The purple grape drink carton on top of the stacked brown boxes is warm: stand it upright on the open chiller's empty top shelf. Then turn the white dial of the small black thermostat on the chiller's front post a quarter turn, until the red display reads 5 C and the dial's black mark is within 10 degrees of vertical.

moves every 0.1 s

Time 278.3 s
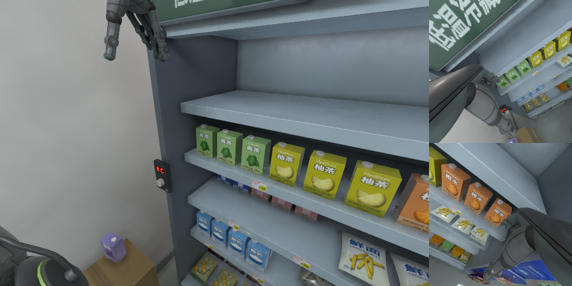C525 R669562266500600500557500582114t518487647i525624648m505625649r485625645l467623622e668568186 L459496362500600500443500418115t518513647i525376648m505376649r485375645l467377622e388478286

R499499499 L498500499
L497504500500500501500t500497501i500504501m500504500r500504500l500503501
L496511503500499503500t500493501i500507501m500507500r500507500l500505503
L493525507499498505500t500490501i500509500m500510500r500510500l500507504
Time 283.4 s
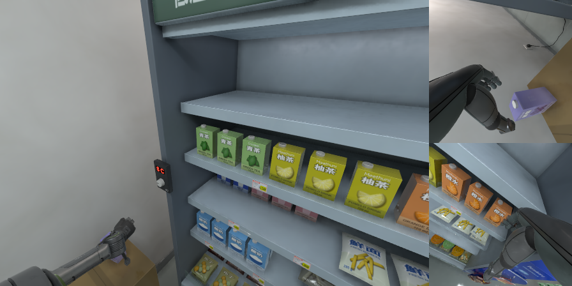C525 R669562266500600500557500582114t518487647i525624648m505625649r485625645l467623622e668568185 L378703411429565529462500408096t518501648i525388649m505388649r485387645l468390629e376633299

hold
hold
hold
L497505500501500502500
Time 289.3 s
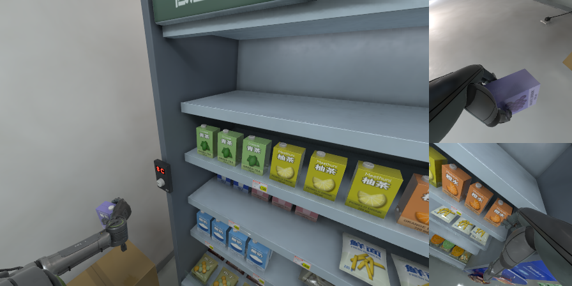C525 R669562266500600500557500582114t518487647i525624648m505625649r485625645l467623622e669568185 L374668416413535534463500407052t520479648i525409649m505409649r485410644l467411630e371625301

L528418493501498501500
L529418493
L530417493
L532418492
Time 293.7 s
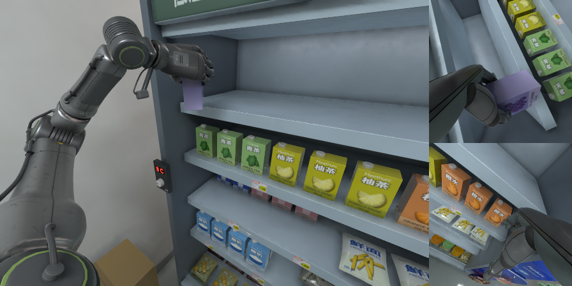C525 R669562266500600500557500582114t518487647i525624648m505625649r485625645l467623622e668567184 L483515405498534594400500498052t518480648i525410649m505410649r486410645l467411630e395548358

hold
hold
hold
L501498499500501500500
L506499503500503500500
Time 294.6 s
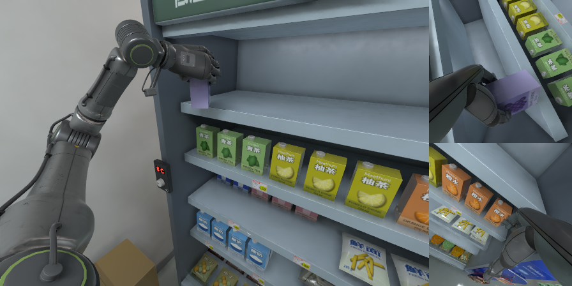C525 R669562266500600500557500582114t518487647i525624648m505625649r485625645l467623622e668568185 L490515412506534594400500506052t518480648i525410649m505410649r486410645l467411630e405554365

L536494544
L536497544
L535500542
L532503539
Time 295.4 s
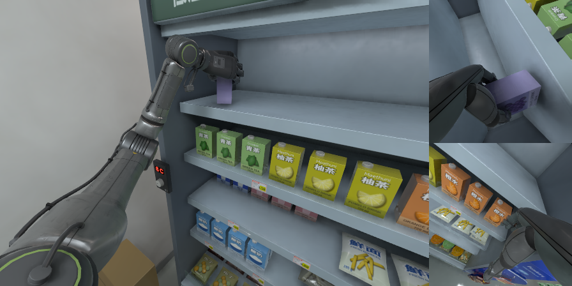C525 R668562266500600500557500582114t518487647i525624648m505625649r485625645l467623622e667567183 L511517441509535593400499509052t518480648i525410649m505410649r486410645l467411630e440565376

L501498501
hold
hold
hold
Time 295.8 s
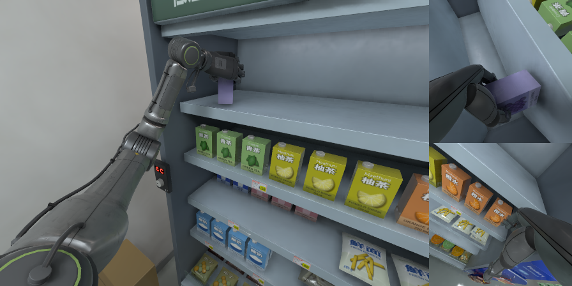C525 R668562266500600500557500582114t518487647i525624648m505625649r485625645l467623622e668567183 L511518442508534594400500509052t518480648i525410649m505410649r486410645l467411630e441565376

L499498498
hold
R499499498 L499499498
L498500498
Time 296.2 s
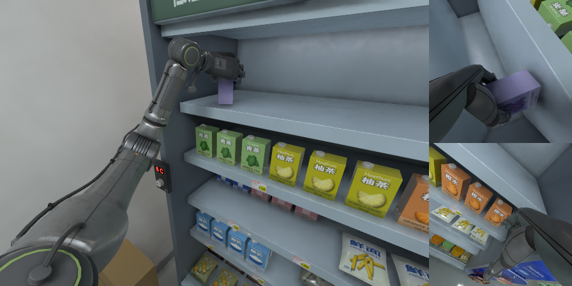C525 R668562266500600500557500582114t518487647i525624648m505625649r485625645l467623622e667567184 L511518442508534594400500509052t518480648i525410649m505410649r486410645l467411630e441565376

L498501497t497476495m499508498r500503500l501501500
L498503497
L499504497
L499504498
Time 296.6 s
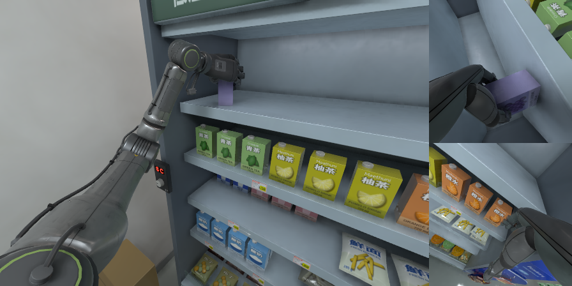C525 R668562266500600500557500582114t518487647i525624648m505625649r485625645l467623622e668567184 L511520442509534594400500509052t518480648i525410649m505410649r485410645l468411630e440567376

L499504498
L499505498
L498497498
hold
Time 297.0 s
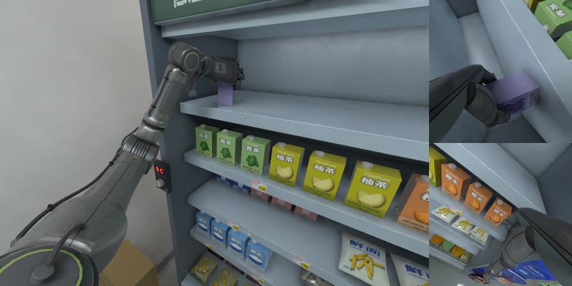C525 R668562266500600500557500582114t518487647i525624648m505625649r485625645l467623622e668567184 L511520442508534594400500509052t516480648i525410649m504410649r485409645l467410630e439568376

L499496499
hold
hold
hold
L498498498t499488498i500506499m500504499r500502500l500501500
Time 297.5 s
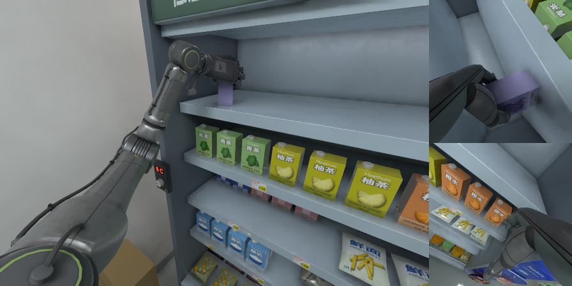C525 R668562266500600500557500582114t518487647i525624648m505625649r485625645l467623622e667567184 L511520442508534594400500509053t517480648i525410649m504410649r486410645l468410630e440567376

Lt499500500i500501500m500501500r500499500l500499500
Lt500501500i500499500m500499500
Lr500499500
Lt499500500i500499500m500499500r500499500l500499500
Lt499500500m500499500r500499500l500498500
Lt499504500i500496500m500496500r500495500l500494500
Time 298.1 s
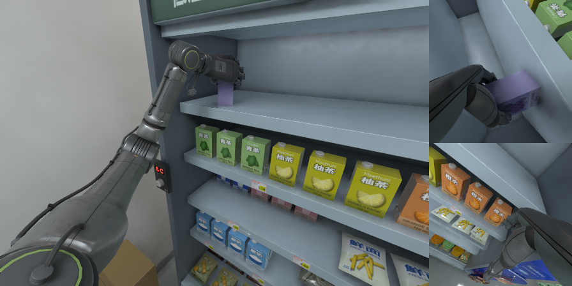C525 R668562266500600500557500582114t518487647i525624648m505625649r485625645l467623622e667567184 L511520442509534594400499509059t517483648i525407649m504407649r485407645l468408630e440567376

Lt500508500i500491500m500491500r500492499l500490500
Lt500509500i500488500m500489500r500489499l500487500
L499500499t501509500i500489500m501490500r500489499l500489499
Lt501508500i500492500m501492500r500491500l500492498
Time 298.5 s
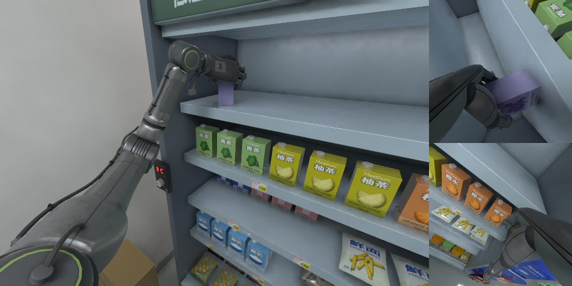C525 R668562266500600500557500582114t518487647i525624648m505625649r485625645l467623622e668567184 L511520442509534594400500509079t517492648i525395649m504396649r485396644l467393630e440567376

Li500497500
L499499499i500499500
hold
L498498495
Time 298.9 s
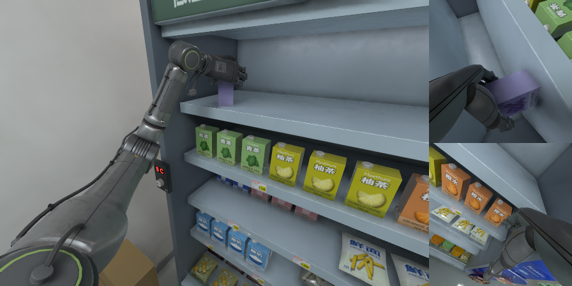C525 R668562266500600500557500582114t518487647i525624648m505625649r485625645l467623622e668567184 L512520442509534594400500509089t518498648i525392649m505391649r485391645l468392629e440567376

L497496487
L496494478
L495493469
L494493458
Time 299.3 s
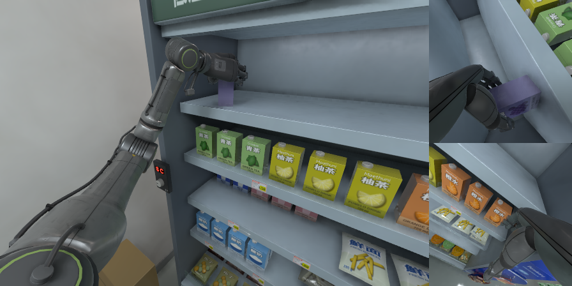C525 R668562266500600500557500582114t518487647i525624648m505625649r485625645l467623622e668567184 L511518434509534594400500509089t518498648i525392649m505391649r485391645l468392629e438567376

L492495447500501499500
L490500440501504496500
L488508437501508492500
L487516441500511489500
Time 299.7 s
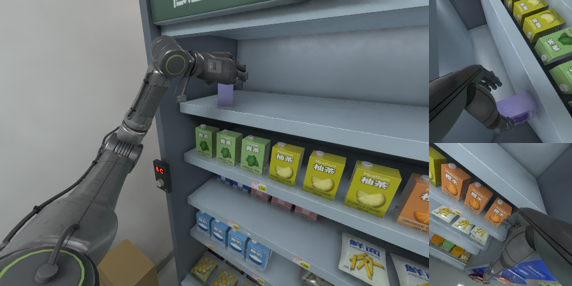C525 R668563266500600500557500582114t518487647i525624648m505625649r485625645l467623622e667567184 L508519414516531594401505515089t518498648i525392649m505391649r485391645l468392629e427566374

L487521448498514487500
L488525457496515487500
L490527467495515487500l499497499
L492528475494515488500
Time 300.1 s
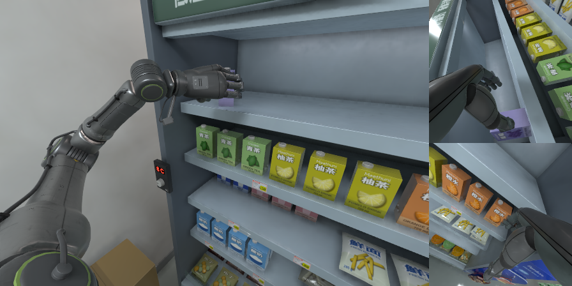C525 R669562266500600500557500582114t518487647i525624648m505625649r485625645l467623622e668567184 L507528400535530589407521530089t518498648i525392649m505391649r485391645l468391629e398563362

L494530482494514488500
L493532487494512489500t500499500i500501500m500501500r500502500l500502501
L492535491494511489500t500496500i500505500m500505500r500505500l500506501
L490536494494510490500t500492500i500508500m500508500r500508500l500509501
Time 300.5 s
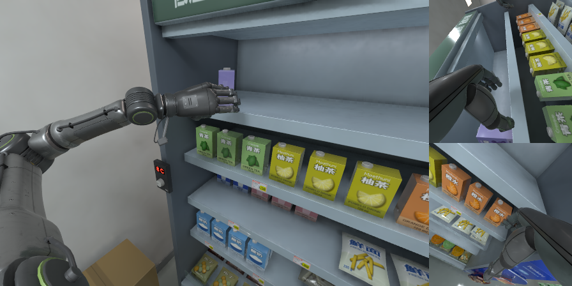C525 R669562266500600500557500582114t518487647i525624648m505625649r485625645l467623622e668568185 L506539395552530580416535541084t518495648i525395649m505394649r485394645l467395630e378555346

L487537498494509490500t500490500i500510500m500510500r500510500l500505500
L484538500494508490500t500490500i500505500m500505500r500505500l500504500
L481540500494507490500t500497500i500505500m500505500r500505500
L477542499494506489500t500497500l500502500
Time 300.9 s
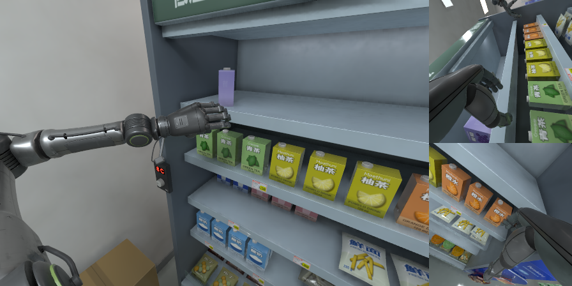C525 R669562266500600500557500582114t518487647i525624648m505625649r485625645l467623622e668568185 L501553396563528573426549546066t518486648i525403649m505402649r485402645l467401630e371552338

L473543499494505489500t500498500
L468544499493504488500t500501500
L463545498493502488500t500501500
L459545497493501488500t500499500
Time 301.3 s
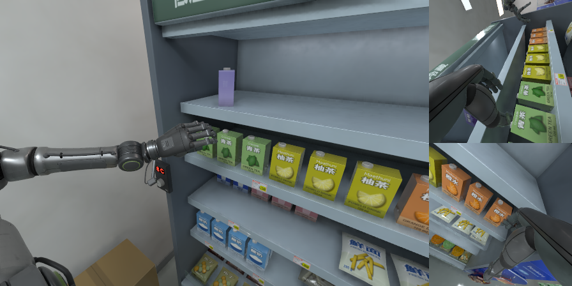C525 R669562266500600500557500582114t518487647i525624648m505625649r485625645l467623622e668568185 L491569396570523568437563545065t518486648i525404649m505404650r485403645l467401630e365556331

L455545497493500487500
L451545496493499487500
L449545496493498487500
L448544495493497487500
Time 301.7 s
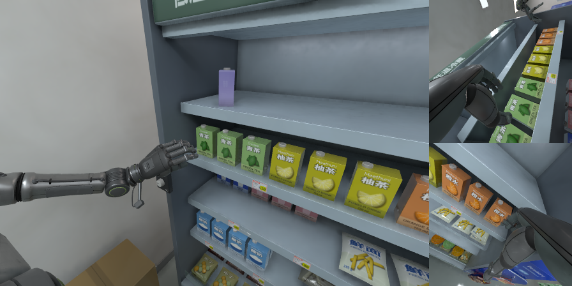C525 R669562266500600500557500582114t518487647i525624648m505625649r485625645l467623622e668568185 L474585395573516567448576539063t518484648i525404649m505404650r485404645l467401630e359566323

L447542495492496487500
L447541495492495487500
L447540495493494487500
L447541495493494487500
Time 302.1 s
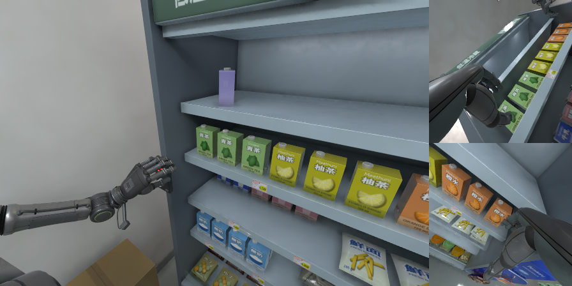C525 R669562266500600500557500582114t518487647i525624648m505625649r485625645l467623622e668568185 L455599393571510570459587529063t518484648i525404649m505404650r485404645l467401630e354580311

L447541496493493487500
L447541498493493487500
L448541501493492486500
L450542504493492486500
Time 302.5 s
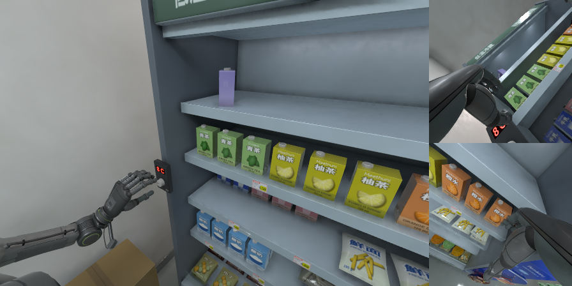C525 R669562266500600500557500582114t518487647i525624648m505625649r485625645l467623622e668568186 L436614393565504576472594519063t518484648i525404649m505404650r485404645l467401630e353596298

L454542512492492485500
L462541520493492486500
L478534528494493488500
L494525533496495491500
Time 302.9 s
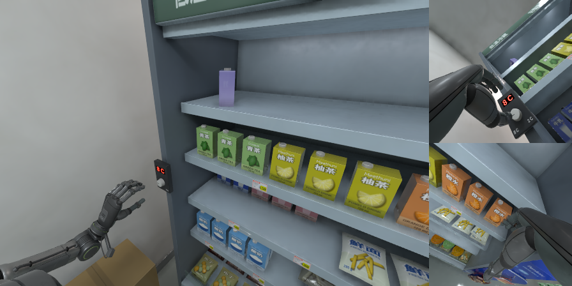C525 R669562266500600500557500582114t518487647i525624648m505625649r485625645l467623622e669568186 L423627400559500581487599510063t518484648i525404649m505404650r485404645l467401630e360613293

L505513529497497495500
L509505521
L507500510
hold
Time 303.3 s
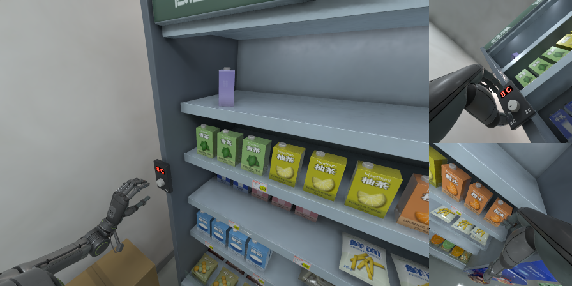C525 R669562266500600500557500582114t518487647i525624648m505625649r485625645l467623622e668568185 L425630407558500582490599508063t518484648i525404649m505404650r485404645l467401630e365621297

hold
hold
hold
hold
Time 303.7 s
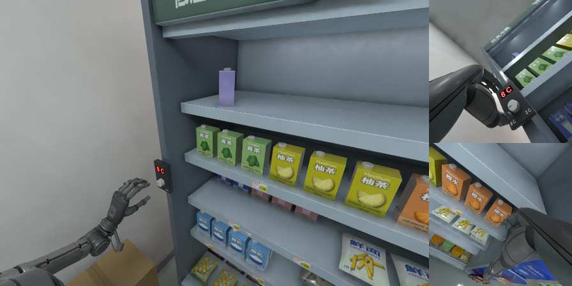C525 R669562266500600500557500582114t518487647i525624648m505625649r485625645l467623622e668568186 L426629408558500582490599507063t518484648i525404649m505404650r485404645l467401630e366621297

hold
L501499500
hold
hold
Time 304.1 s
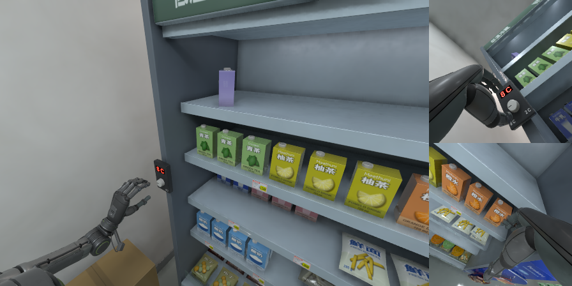C525 R669562266500600500557500582114t518487647i525624648m505625649r485625645l467623622e668568186 L426629408558500582490599507063t518484648i525404649m505404650r485404645l467401630e366621297

hold
L503499503
L507498508
L513498516
L517498521t500498500i500502500m500502500r500502500l500502500
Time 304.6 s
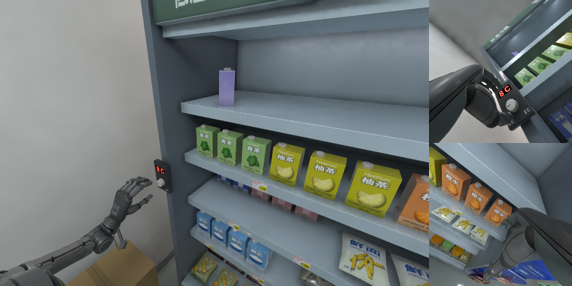C525 R669562266500600500557500582114t518487647i525624648m505625649r485625645l467623622e668568186 L428629411558500582490599508063t518484648i525404649m505404650r485404645l467401630e368622300

L517498522t500496500
L516498520t499499500i500501500r500501500
L512498515t500499500i500501500m500501500r500502500l500502500
L509498511t500494499i500504499m500503499r500504500l500503500
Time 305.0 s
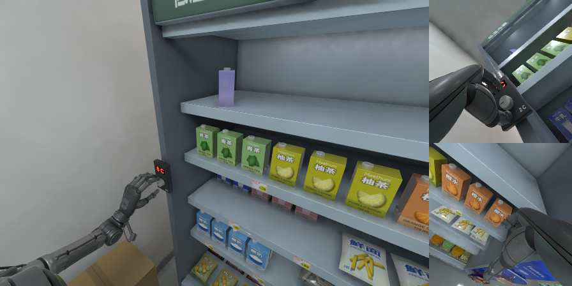C525 R669562266500600500557500582114t518487647i525624648m505625649r485625645l467623622e668568185 L434629418558500582490599508059t518482648i525406649m505405650r485405645l467403630e373626305

L507498508500500501500t500499500i500502500m500502500r500501500l500502500
L505498506t500498500r500502500l500502500
L503499504t500492499i500504500m500503500
Lt500499500i500501500m500502500
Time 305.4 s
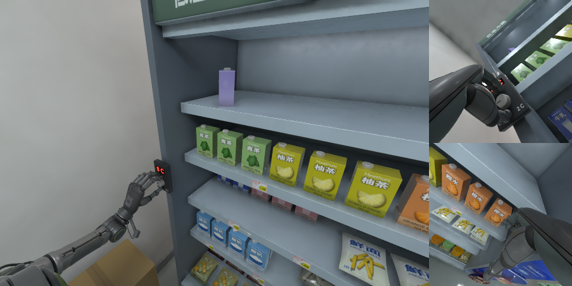C525 R669562266500600500557500582114t518487647i525624648m505625649r485625645l467623622e668568185 L436629421558500582489599507052t518478648i525409649m505408649r486408645l467406630e375627308

hold
Lt500501500i500501500m499502500r500502500l500502500
Lt500496500i500505500m500505500r500505500l500505500
Lt500496500m500505500l500506500
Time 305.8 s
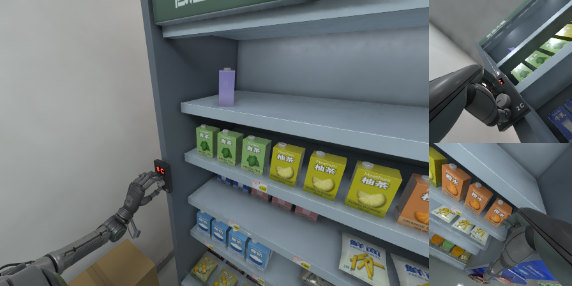C525 R669562266500600500557500582114t518487647i525624648m505625649r485625645l467623622e668568185 L436629422558500582489599508047t518476648i525412649m505411649r486411645l467409630e375627308

Lt500496500i500505500m500505500r500505500l500505500
Lt500497500i500505500m500505500r500505500l500505500
Lt500497500i500505500m500505500r500505500l500505500
Lt500497500i500505500m500505500r500505500l500505500
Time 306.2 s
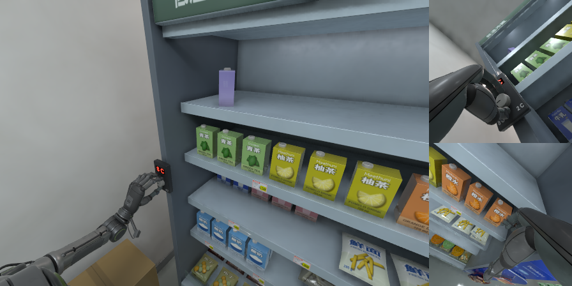C525 R669562266500600500557500582114t518487647i525624648m505625649r485625645l467623622e668568185 L436629422558500582489599507037t518472648i525418649m505418649r486417645l467415630e375627308

Lt500496500i500505500m500505500r500505500l500505500
Li500505500m500505500r500505500l500505500
Lt499500500i500502500m500505500r500505500l500505500
Li500499500m500505500r500505500l500505500
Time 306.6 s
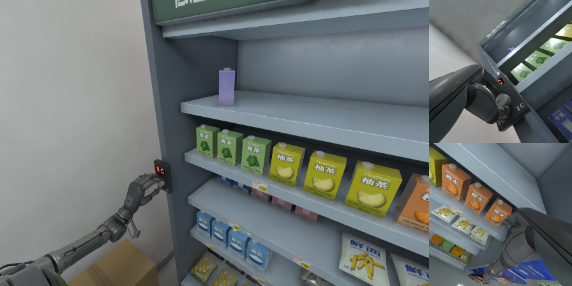C525 R669562266500600500557500582114t518487647i525624648m505625649r485625645l467623622e668568185 L436629422558500582489599508031t518471648i525421650m505423649r486423645l467422630e375627308

Lt500493499i500504499m500501499r500505500l500504500
Lt501481495i500510497m500503498
Lt502472492i499514496m500505497
Lt502479494i499511497
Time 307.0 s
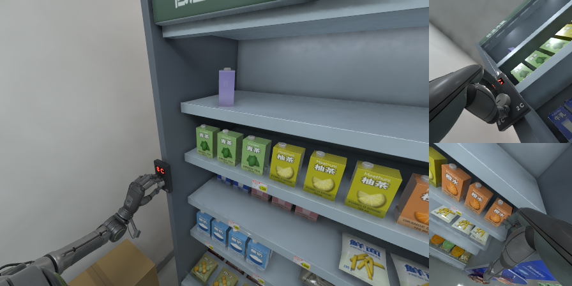C525 R669562266500600500557500582114t518487647i525624648m505625649r485625645l467623622e668568185 L436629421558500582489599507028t518468648i525422649m505424649r486428645l467426630e375627308

Lt502478494i499513497m500506498
L500498499t502475493i500514496m501507498
hold
Lt503473491i499515495
Lt503471491i499516495m500508497
L501498499501500501500
L501498499503500504500
L501498499507500509500
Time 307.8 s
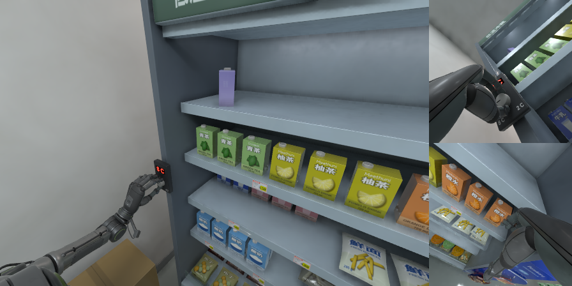C525 R669562266500600500557500582114t518487647i525624648m505625649r485625645l467623622e668568185 L436629421558500582488599509027t518468648i526422649m505424649r486428645l467426630e375627308

L500498499511500514500
L500498499513500518500
L500498499516500521500
L501498499518500524500
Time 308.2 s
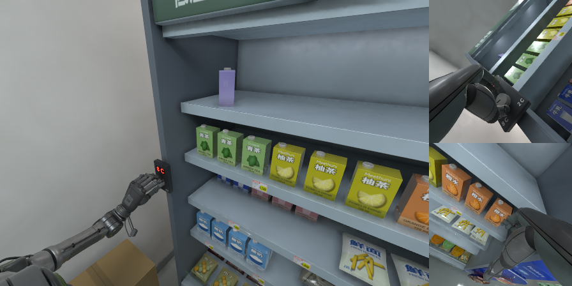C525 R669562266500600500557500582114t518487647i525624648m505625649r485625645l467623622e668568185 L436629421557500582469592522027t519468648i526422649m505424649r486428645l467426630e374624310

L501498499520500527500
L501498499520500529500
L501498499521501530500
L501498499522501530500
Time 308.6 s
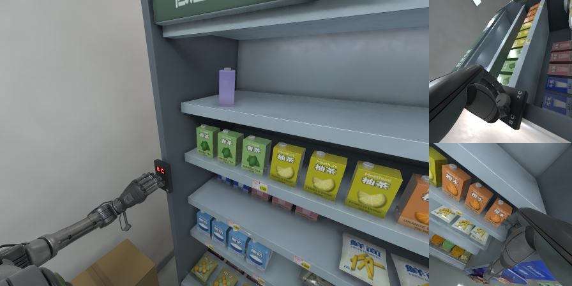C525 R669562266500600500557500582114t518487647i525624648m505625649r485625645l467623622e669568185 L436629421557500582441569542027t519468648i526422649m505424649r486428645l467426630e371616314

L501498499522501530500
L501498499522500530500
L501498499521500529500
L501498499520500528500
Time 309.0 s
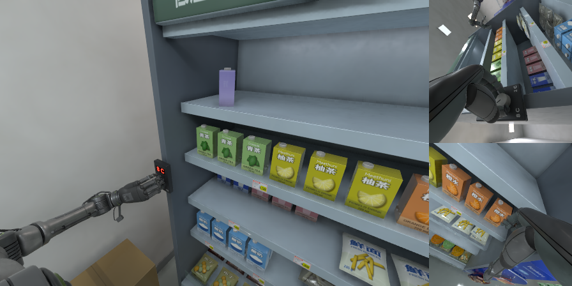C525 R669562266500600500557500582114t518487647i525624648m505625649r485625645l467623622e669568185 L436629422557500582422531555027t519468648i526422649m505424649r486428645l467426630e367607317

L501498499518500525500
L501498499516500522500
L501498499513500519500
L501498499511500515500
